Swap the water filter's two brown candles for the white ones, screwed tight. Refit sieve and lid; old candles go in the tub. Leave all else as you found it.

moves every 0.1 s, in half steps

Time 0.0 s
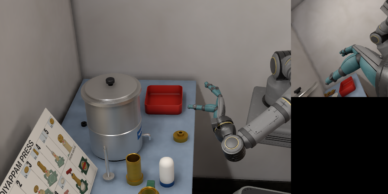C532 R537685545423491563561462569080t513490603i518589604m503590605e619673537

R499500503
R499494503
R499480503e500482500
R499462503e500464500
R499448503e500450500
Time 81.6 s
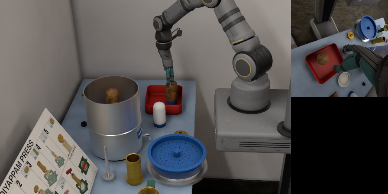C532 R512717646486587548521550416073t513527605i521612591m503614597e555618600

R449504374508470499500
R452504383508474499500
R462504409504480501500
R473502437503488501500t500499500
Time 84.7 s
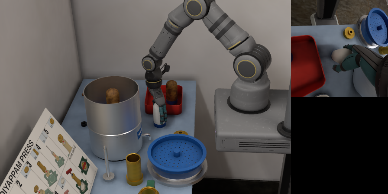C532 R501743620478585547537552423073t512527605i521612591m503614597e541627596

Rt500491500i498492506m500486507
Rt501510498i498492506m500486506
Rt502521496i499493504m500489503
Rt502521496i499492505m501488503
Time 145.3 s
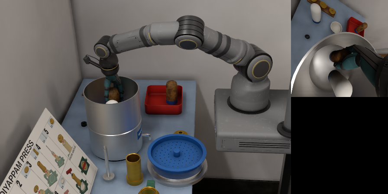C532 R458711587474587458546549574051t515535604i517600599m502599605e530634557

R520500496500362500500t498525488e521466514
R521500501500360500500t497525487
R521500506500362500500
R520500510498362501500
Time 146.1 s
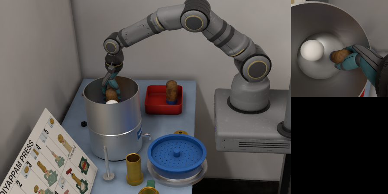C532 R467711590546587484418549529051t511536604i518600599m503599604e535625570

R502500525499362498500
R497498524499364498500
R493500523499364498500
R488500521499362498500
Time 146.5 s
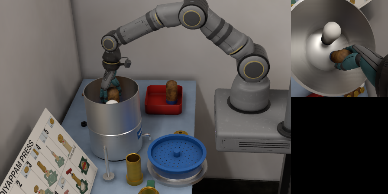C532 R466711595542587526425549455051t511535604i518600599m503599604e534627578

R483500518499362498500e481528527
R481500512499362498500e480530521
R478500509499362498500e482530516
R478500505500364500500
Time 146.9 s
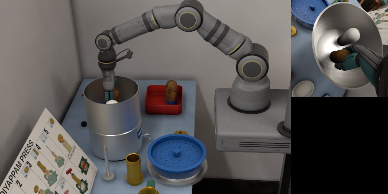C532 R462711598506587548489549413051t511535604i518600599m503599604e531631583

R479498500502368499500
R482498497502388499500
R486500496502414499500
R491500497500450500500
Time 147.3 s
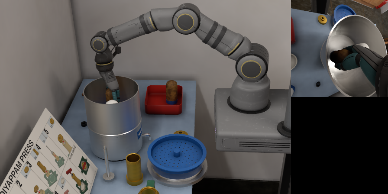C532 R458711597471587540550549429051t511536604i518600599m503599604e529635585

R494500500
hold
hold
Rt501504498i500503498m500508497
Rt498482502i502507495m500515492
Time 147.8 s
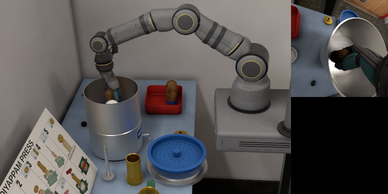C532 R457711596467587536557549434052t511536604i518601599m503600604e529635585

Rt498476503i502506496m500515492
Rt497472502i502506496m500513492
Rt499494501i500506496m500505498
Rt501508500i499506496m500501501
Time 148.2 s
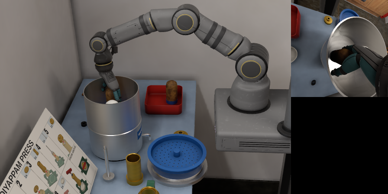C532 R457711596467587537557549434080t509512606i520607595m503617595e529635585

Rt501514499i497506495m500498502
Rt502512499i499504497
Rt502508499i501501499
hold
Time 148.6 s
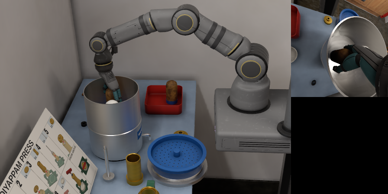C532 R457711596468587537557549434074t510526606i519612590m503615597e529635585

Rt501501500m501500500
Rt501498500i501500500
hold
R501498502503504501500
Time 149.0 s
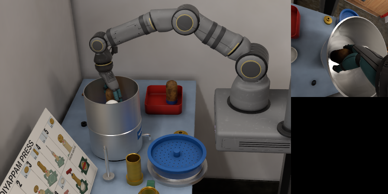C532 R457711596468587537556549434074t512526605i520612591m504615597e529635585

R502498508508524504500t500501500
R506496513511552507500
R514496512510588505500
R520498508505616503500
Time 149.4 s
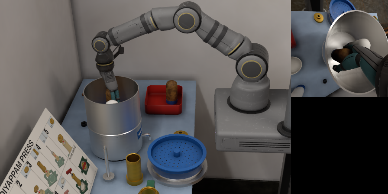C532 R459710599483584552526555420073t512527605i521612591m504615597e530633583

R524500503500632500500
R525500498500638500500t500499500
R523498493500638500500
R521498487500638500500
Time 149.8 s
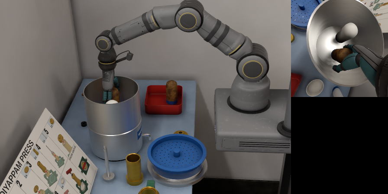C532 R465710598529583547455555430074t512527605i521612591m504615597e532630580

R518500484498638501500
R515500481498638501500t500501500
R510500478500638500500e507488462
R503498476500638500500e505492458
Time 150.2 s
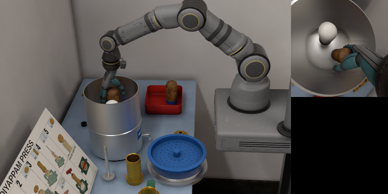C532 R468711593554584506417555491073t512527606i521612591m504615597e533627575

R496498476501638502500
R493500477501638502500t500499500
R488500481500638500500
R484500482500638500500
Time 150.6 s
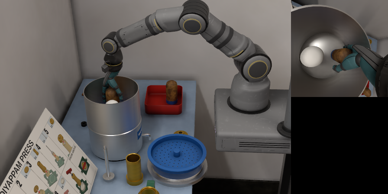C532 R466710587539584462441554559074t512527606i521612591m504615597e534627568

R479500488500638500500
R477500493500638500500t500501500
R476498497500638500500
R475500502501638502500
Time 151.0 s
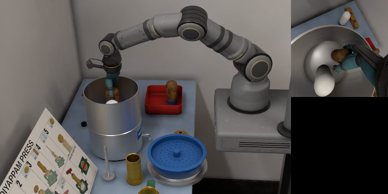C532 R460710585495584446509554583073t512527606i521612591m504615597e532629562

R477500507501638502500t500499500
R479500513502634499500t500499500
R488500514504614494500e479536481
R496500514508586491500
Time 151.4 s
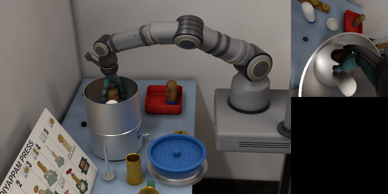C532 R456711588459585468567552553074t512526605i521612591m504615597e529635558

R501500510508550491500t500501500
hold
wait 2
Rt500499500
Rt502510498i499495504m500493503
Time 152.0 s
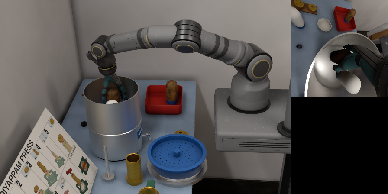C532 R456711589458587476576549543073t512527605i521612591m504615597e527638557

Ri498493505m500485507
Rt502510498i498494505m500484507
Rt501506498i499494504m500486505
R501500502t500504499i499494504m500490502
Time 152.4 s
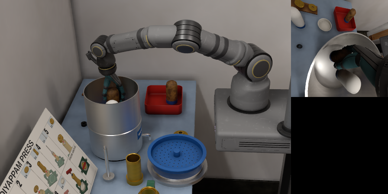C532 R456711589458587476576549543055t514535604i519605596m504601604e527638557

Rt499503499i499493505m499488503
Rt499504499i499493504m499484504
Rt499505498i500491505m500484504
Rt501509497i500489505m500484503
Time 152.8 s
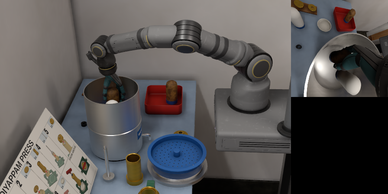C532 R457711589458588476576548544052t513532605i518597601m503597605e527638557

R497498499499500503500t502514496i500489505
Rt503519493
hold
Rt502514494
Rt501514494
R497498499499496503500t500514494
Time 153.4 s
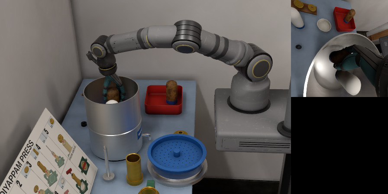C532 R457711589458588477576548544051t513533604i518597601m502596605e527638557

R499498496499476503500t499515494
R502498493499448503500t498515494
R505498490497412503500t498515494
R511498488496382501500
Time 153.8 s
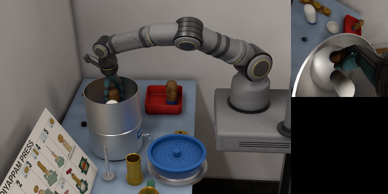C532 R458711588470588462554548569051t512533604i518597601m502596605e529636557

R516496491496366501500
R519496494496360501500
R520498498496360501500
R521498501498360501500
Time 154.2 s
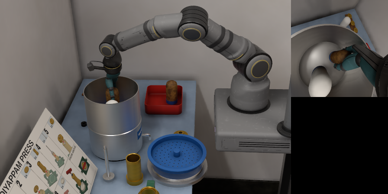C532 R462711587511588453482548586051t512533604i518597601m502596605e533629560

R521498508497360499500
R521498512497360499500
R518498515497360497500
R514496518497360497500e502496546
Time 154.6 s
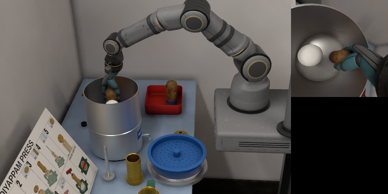C532 R466711590544588480422548539051t512533604i519597601m503596605e535625568

R509496522497360497500
R505498523497362497500
R501498523499362496500
R497498522499362496500
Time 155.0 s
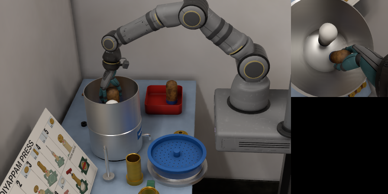C532 R466711594544587521420548464051t512533604i518597601m502596605e535626576

R492498521501360496500
R488498521501360497500
R484498516501360497500
R481496512503362497500
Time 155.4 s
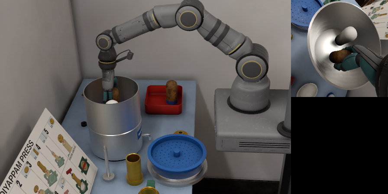C532 R462711597512588547479548415051t512533604i519597601m502596605e532630583

R480494509504362499500
R480492504504366499500
R484492501503386501500
R486494502503412501500
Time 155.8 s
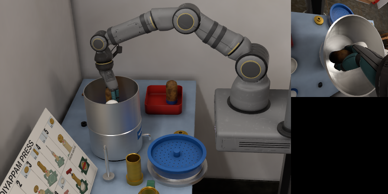C532 R458710596475588541546548425051t511533604i519597601m502596605e530634585

R490496503503448501500
hold
hold
hold
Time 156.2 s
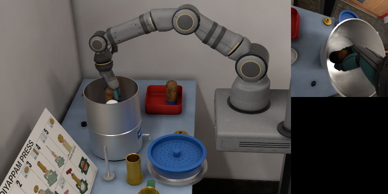C532 R458710596469588537557548433051t511533604i519597601m502596605e529635586

R497476505
R497448505
R497410503
R498384501
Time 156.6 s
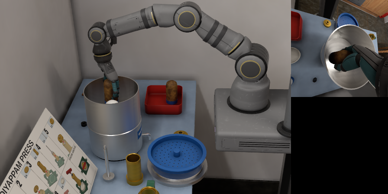C532 R457699597468587538556549434050t510532604i519595602m502594605e531633585

R500368500
R500368500500502500500
R503388503500506500500
R507414510500510500500
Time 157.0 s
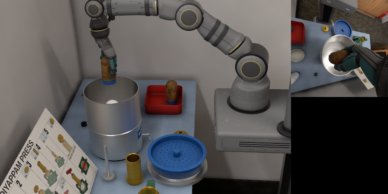C532 R457676597469587538555549433050t510532604i519595602m502594605e532631584

R524444534500512500500
R540466561500514500500
R562482587500518500500
R574494604500522500500
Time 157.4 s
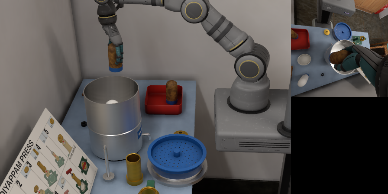C532 R465670609473587541548550427050t510532604i519595602m502594605e537626587

R579508613500524500500
R579526613498526501500e548470525
R574546606498528501500
R570562601500528500500
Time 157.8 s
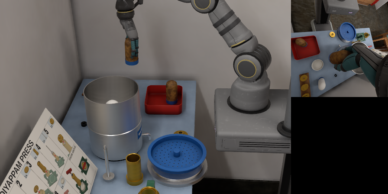C532 R480676629479587545534549420050t510532604i519595602m502594605e546620592

R566578594500528500500
R562590587500526500500
R556598583500526500500
R554600577500524500500
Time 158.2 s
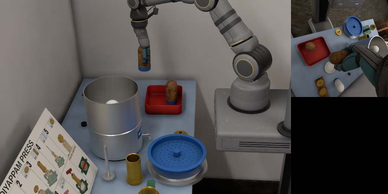C532 R491694646487587548520549415050t510532604i519594602m502594605e549621598

R551596574500520500500
R547586567501516502500
R536566552501512502500
R526544536500508500500
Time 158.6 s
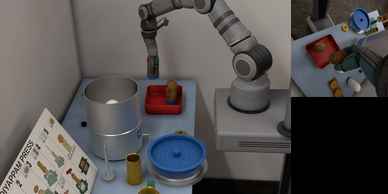C532 R500709658492587549511550414050t510532604i519594602m502594605e549626605

R514522517
hold
R500500500
hold
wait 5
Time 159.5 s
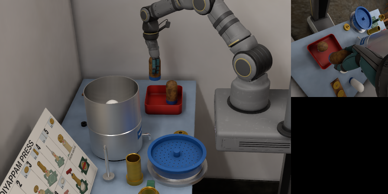C532 R501711659492587549510550414050t510532604i519594602m502594605e549627607

R501518496496500499500
R500540494493500498500
R500562494491500497500
R501572496489500497500
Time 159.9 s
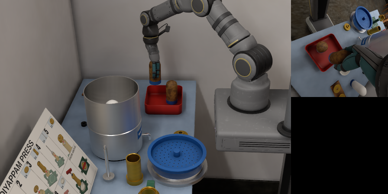C532 R501718658493589546511546412050t510532604i519594602m502594605e547630609

R501578497
R500578500
R499574498
R499566498
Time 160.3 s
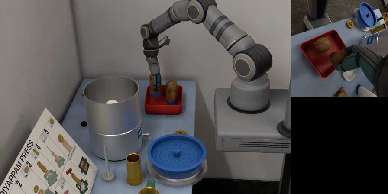C532 R501732658494590543511543410050t510532604i519594602m502594605e544638613

R500550500
R500536500
R500526500
R501522497
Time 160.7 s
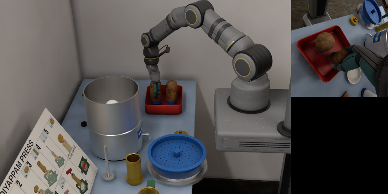C532 R501741658494590543511543411050t510532604i519594602m502594605e543643615

R501514497
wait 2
R500498500
hold
Rt502494500i501508496m500513496
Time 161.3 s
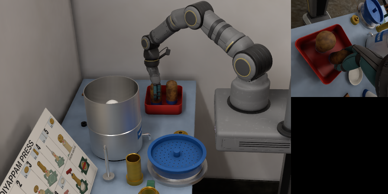C532 R501743658494590543511543411050t510532604i519594602m502594605e543644615

Rt503491500i502506497m500516494
Rt504488499i503506496m500516493
R500500500t502494500i503506496m500514493
Rt500502500i501506496m501508496
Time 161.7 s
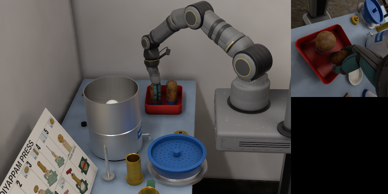C532 R501743658494590543511543411070t513522604i521600599m502611599e543644615

Rt499506501i499506496m501504498
Ri499506496m501500500
Ri499506495
Rt500502500
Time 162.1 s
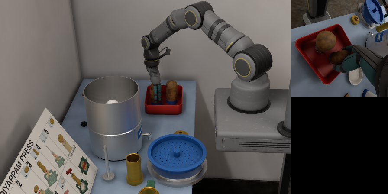C532 R501743658494590543511543410070t513527605i521605596m503615597e543644616

Ri500506496
Ri500506496
Ri501506495
Ri500503497
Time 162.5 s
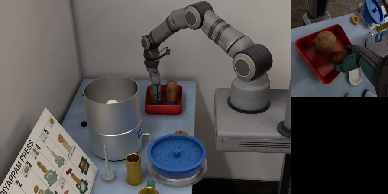C532 R501743658494590543511543410071t513528605i520610592m503615597e543644616

hold
R500488500
R500466500
R500438500
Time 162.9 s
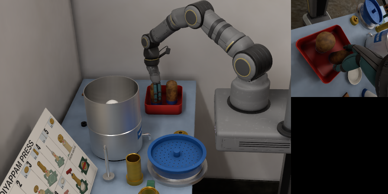C532 R501740658494590543511543411072t513528605i520611591m503615597e543642615

R500414500
R500402500t500501500
R500404500
R508422491t500501499
